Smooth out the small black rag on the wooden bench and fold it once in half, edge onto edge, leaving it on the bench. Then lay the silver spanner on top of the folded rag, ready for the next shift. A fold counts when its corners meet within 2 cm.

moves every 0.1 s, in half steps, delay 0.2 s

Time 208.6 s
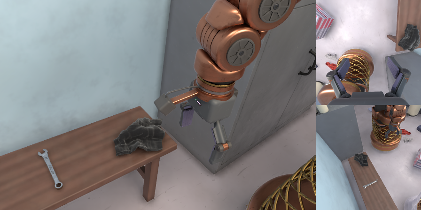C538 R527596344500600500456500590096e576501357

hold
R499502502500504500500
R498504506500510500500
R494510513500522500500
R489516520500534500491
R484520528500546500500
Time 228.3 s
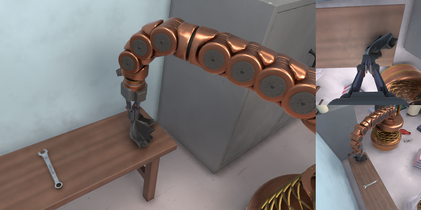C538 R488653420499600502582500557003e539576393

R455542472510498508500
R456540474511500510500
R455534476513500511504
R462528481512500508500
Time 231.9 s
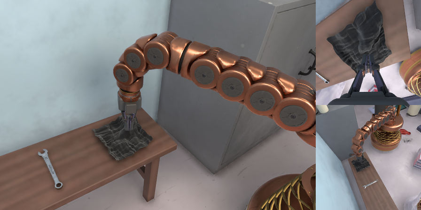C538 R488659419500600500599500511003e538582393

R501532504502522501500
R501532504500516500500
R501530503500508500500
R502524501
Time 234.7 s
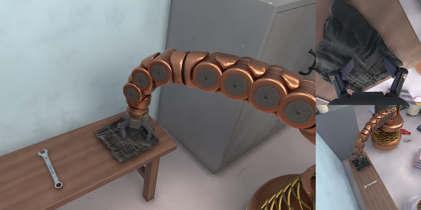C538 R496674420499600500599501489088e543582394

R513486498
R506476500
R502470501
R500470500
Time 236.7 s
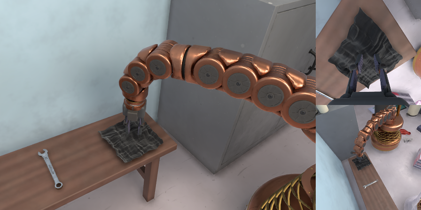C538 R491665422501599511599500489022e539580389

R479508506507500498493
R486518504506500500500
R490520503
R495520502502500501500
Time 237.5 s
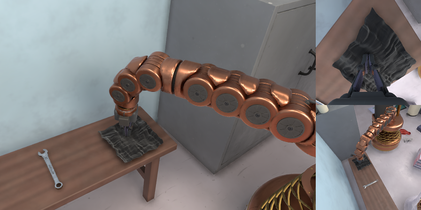C538 R486670423502599517599500489002e535590386

R496506501500500500529
R496508501
R496508501500500500530
R496508501
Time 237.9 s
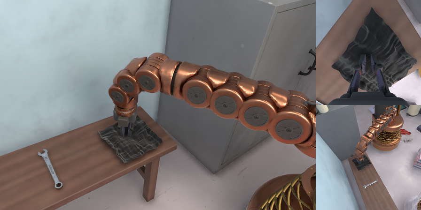C538 R485670423502598517599500489023e534591386

R496508501500500500525
R496508501
R496508501500500500518
R496508501
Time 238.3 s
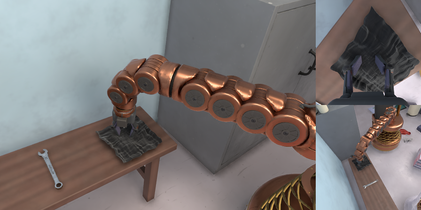C538 R484672424502598517599500489056e534594386

R498508499501500498517
R500508500
R500510500500500500515
R500510500
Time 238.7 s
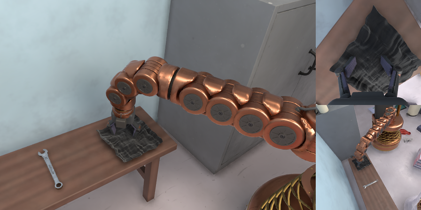C538 R484673424502598517599500489081e533596386

R500508500
R500500500
R500494500
R500482500e501482503
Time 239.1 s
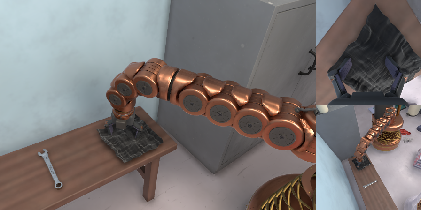C538 R484674424502598517599500489092e533597386

R499472497500498500496e503472503
R498462493498492499500
R498460487496486499490
R495462477494478498500
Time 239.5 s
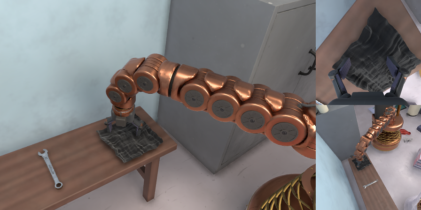C538 R484669423502599517600500491089e534592387

R491468470494472498492
R490472467492466497500
R493474466492464497492
R493476464492464497500
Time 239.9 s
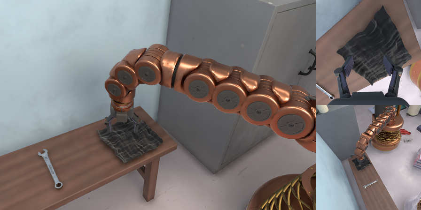C538 R482661417500599513599498512077e534585386

R491476463492464497491
R491478465492464497500
R493478464492464497492
R493480466492468499500
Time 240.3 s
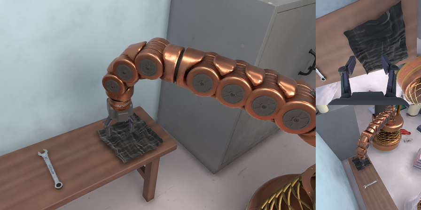C538 R480656410499600508593498538065e535580384

R494484473494474500500
R496488482496482501500
R498492489498488499500
R500498494498494499500
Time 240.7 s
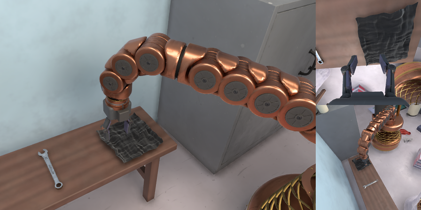C538 R479653404498600504583500555060e535577383

hold
hold
R496506501502500501496
R492514504504498501487
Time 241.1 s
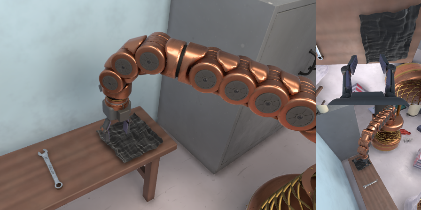C538 R479652403498600503582500558060e535577383

R489528507506496502500
R485538512508494503482
R483548513509492503500
R480550514509492505485
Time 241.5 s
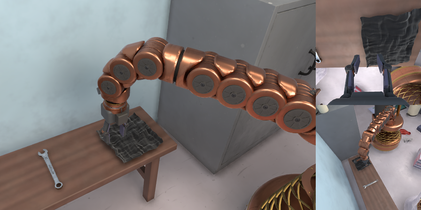C538 R477658404497600506580499560044e533582382

R483546511509494505500
R486540510508496503500
R492528504
R497520503
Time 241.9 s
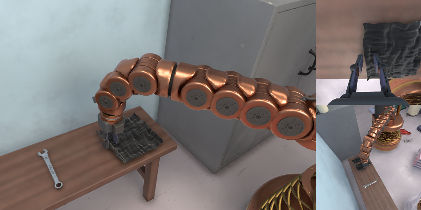C538 R473668407495599512577496564029e531591381

R499510502501500503500
R502508501
hold
hold
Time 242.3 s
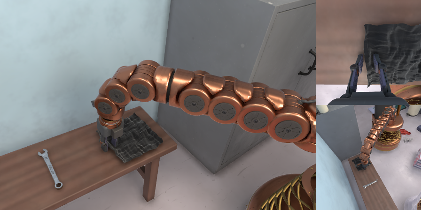C538 R473670407493599513577497564029e531592381

R504506501501500498493
R507506504501500498486
R508504507
R510504508501500498484
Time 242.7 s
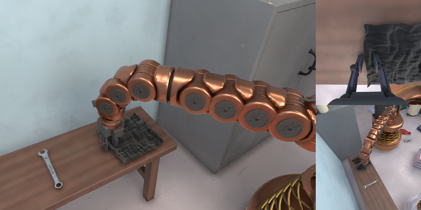C538 R473670407493599513577497564025e531591381

R507504504
R507504504500500500495
R508504507
R508504507
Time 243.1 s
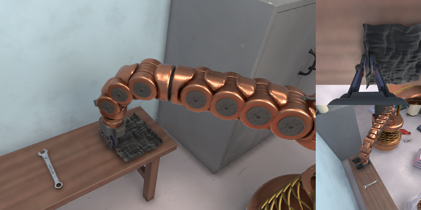C538 R475671409494599513577497564004e532590382

hold
hold
hold
hold
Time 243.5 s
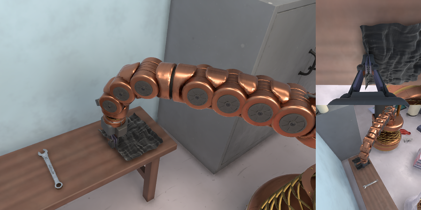C538 R476671409494599513577497564002e533589383

hold
R502496501
R503488503499500502500
R503474503497500503500
R506464506497498503500
R510454508496498505500
R515448511496500505500
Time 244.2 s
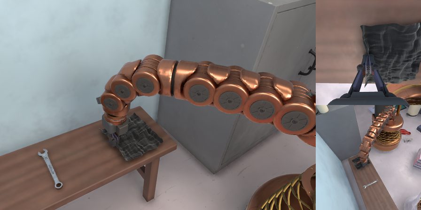C538 R476667410492599512577498564002e534584384

R519448517494500506500
R526454522494500506500
R535464529494500506500
R534466531493498508500
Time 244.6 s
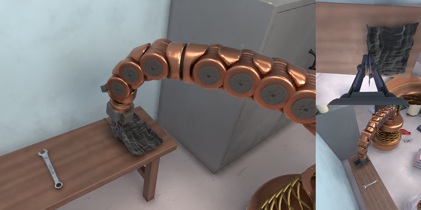C538 R480656413488599508576504564002e540572388

R538478532490498509500
R540490533490500509500
R536498529492500510500
R530502525493500508500
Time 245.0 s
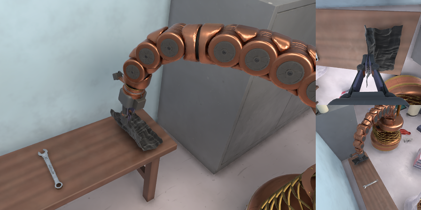C538 R488651419482598502575513564002e550563396

R522508516494500504500
R511506510497500503500
hold
hold
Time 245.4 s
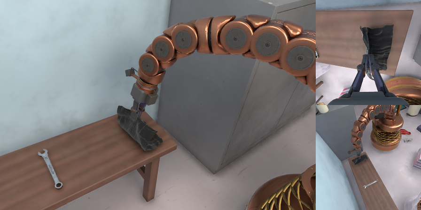C538 R493652424476597498575519564002e555561401

R500498500
hold
hold
hold
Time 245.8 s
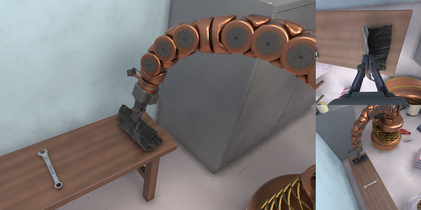C538 R494652424476597498575520564002e555561401

hold
hold
hold
hold
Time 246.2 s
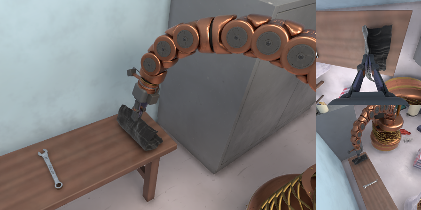C538 R494652424476597498575520564002e555561401

hold
hold
hold
R503504503499500502500
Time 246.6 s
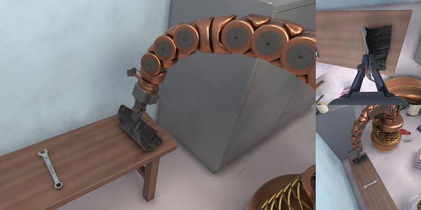C538 R494652424476597498575520564002e555561401

R506508506
R514516509497500503500
R519524513496500505500
R522530516496500505500
R523534518496500505500
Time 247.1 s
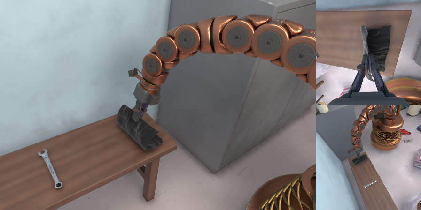C538 R496654426474597496574522563002e557563404

R519534517494500506500
R518534515
R514534513496500505500
R509530510498498506506
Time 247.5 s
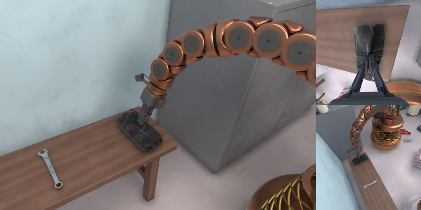C538 R500662430470595493573527562002e561567410

R508524507
R505516504497500501512
R504508501
R503500499500500500512
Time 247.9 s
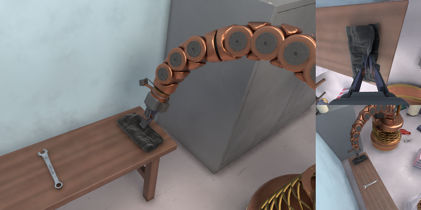C538 R502668432468594491572530563007e563571413

R504490499
R506484502500500500508
R506476502501500498500
R506468500501500496509
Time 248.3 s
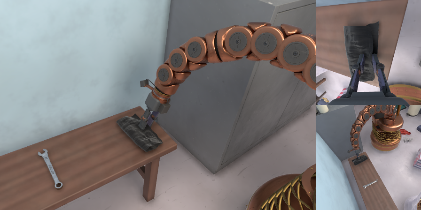C538 R503667432468594491572531562023e564570413

R506464496503500491500
R506466494504500482515
R505470491506500475500
R502474488508500469518
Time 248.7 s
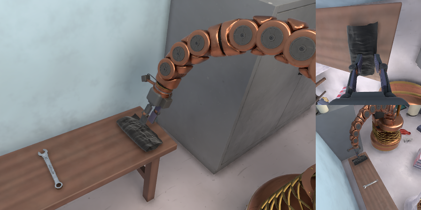C538 R504660431472596492573526563035e563564410

R498476487508500471500
R500482487506500475500
R498486493506500481500
R500494494503500486500
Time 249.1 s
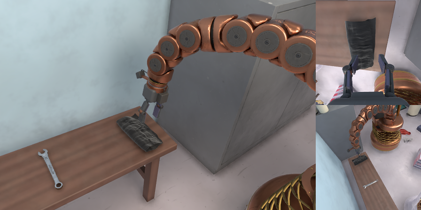C538 R505655429492600498577508564055e554563403

hold
hold
hold
R494502504499496502500
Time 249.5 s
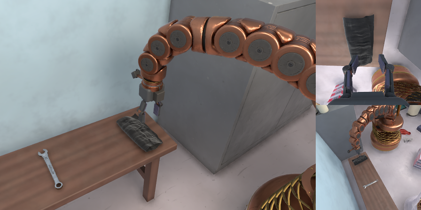C538 R505653428500600500577500564055e551564401

R490504509501492504500
R482508517500484506500
R473510524501476511500
R466514531500470513500
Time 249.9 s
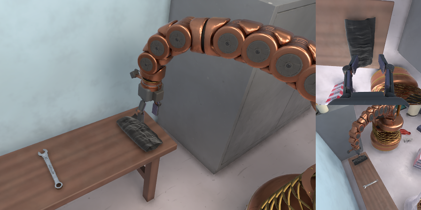C538 R503654430498600499573502568055e551566403

R462516536501468515500e497532533
R462518538501466515500
R462516538503466516500
R461518535505468516500
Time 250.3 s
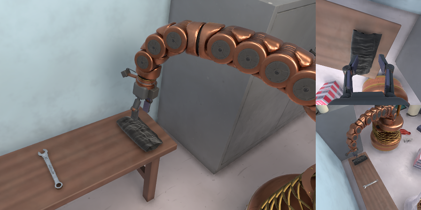C538 R495657437489599498555508583055e549574409

R466524531503470516500
R474524527504476514500
R483532518503484510500
R489532509502492505500
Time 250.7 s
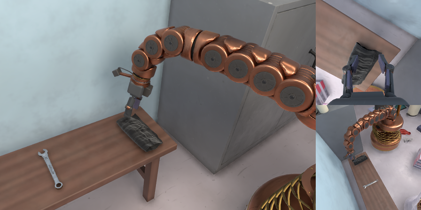C538 R488662444479598497534510593055e549583414

R496530505
R499528502
R500522500
R501514498
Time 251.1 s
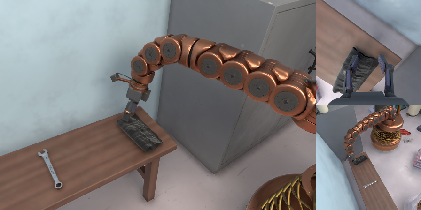C538 R486668445477597497531510595055e548589415

R502508501500500500493
hold
R502504505498500499490
R504504506
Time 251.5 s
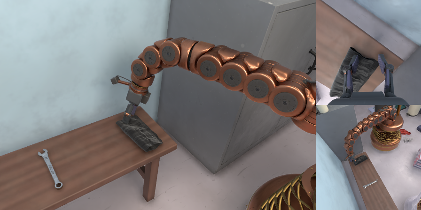C538 R487670445477597497531510595049e548590415

R504504506500500500497
hold
R502502501
R502498501
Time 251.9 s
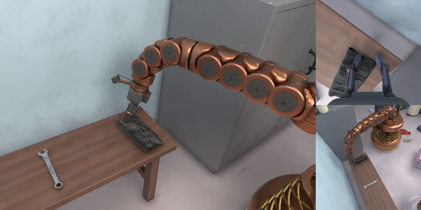C538 R487670446477597497531510595041e548590416

R502494501
R500486500
R500478500
R501470496
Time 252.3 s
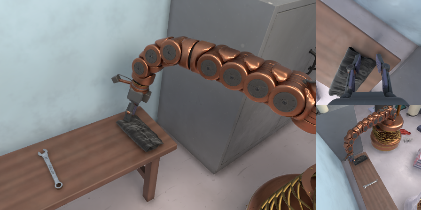C538 R487669446477597497531510595041e548589416

R503468491499500497500
R505466479500500494500
R508468469501500490500
R513470456503500486500
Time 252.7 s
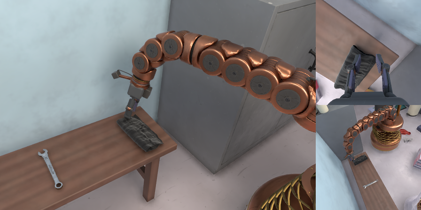C538 R488662444479598497531510595041e549584414

R520478448501500484500
R521480439502500482500
R520476441502500482500
R518480447501500484500
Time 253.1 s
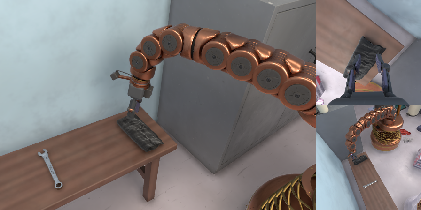C538 R492657434489599499532504595041e547575406

R516486459501500485500
R510490470
R505492480500500494500
hold
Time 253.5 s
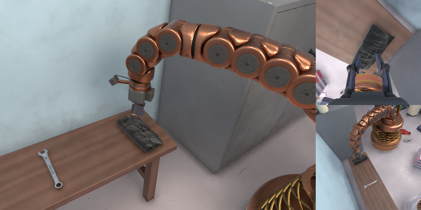C538 R495653424499600500532500595041e546570399

hold
hold
R501500498
hold
